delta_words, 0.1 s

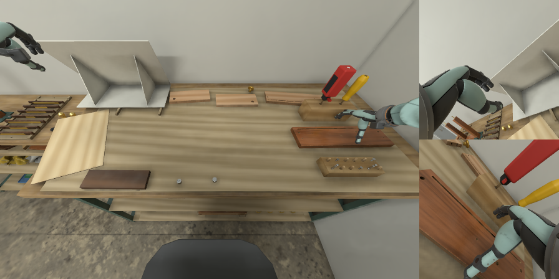R 525 418 375, 0 100 0, -1 0 100, 81, tips 13 -24 95, 18 103 95, 3 104 97. L -431 162 385, -17 85 50, 27 52 -81, 34, tips 13 -16 105, 18 -62 105, 4 -63 105. Base. Head 0 42. Camera 478, 0 79 62, 100 0 0

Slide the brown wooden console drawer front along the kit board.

R right 0 ccw 1t500499499i500500500m500500500 L right 0 open 1t500500500i500500500m500500500 B500500500
